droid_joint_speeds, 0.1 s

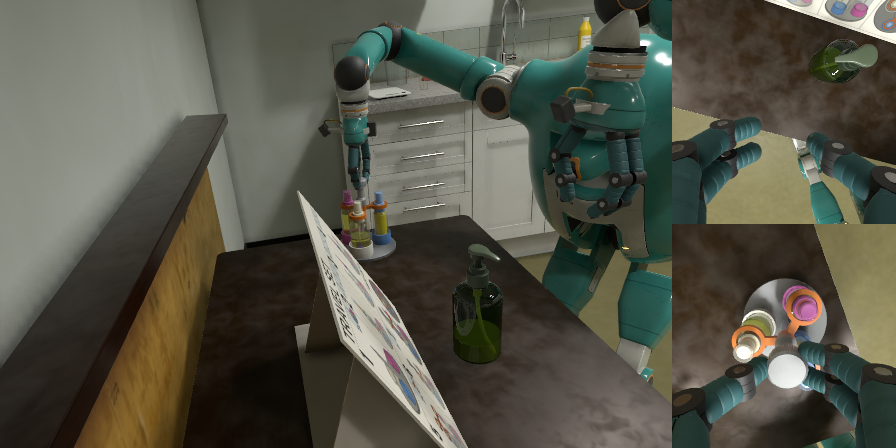R joints 19 116 9 116 -69 80 -2, 406 -395 174, 1 -2 -100, -82 -58 0, 21, tips 0 -19 144, 12 19 146, -12 20 146. L joints 119 65 -60 99 -77 102 -45, 513 149 280, 9 -8 -99, -33 -94 5, 35, tips 0 27 145, 12 -26 146, -12 -25 146. Torso joints 382. Base. Camera 1116 398 527, -57 -72 -39, -75 65 -11

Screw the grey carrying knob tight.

[0.11, 0.13, -0.20, 0.01, 0.10, -0.13, 2.11, 0.95, 0.000, 0.000, 0.000, 0.000, 0.000, 0.000, 0.000, 0.000, 0.000, 0.00, 0.00, 0.00, 0.00, 0.00, 0.00, 0.00, 0.72, 0.000, 0.000, 0.000, 0.000, 0.000, 0.000, 0.000, 0.000, 0.000, 0.000, 0.000, 0.000, 0.00]
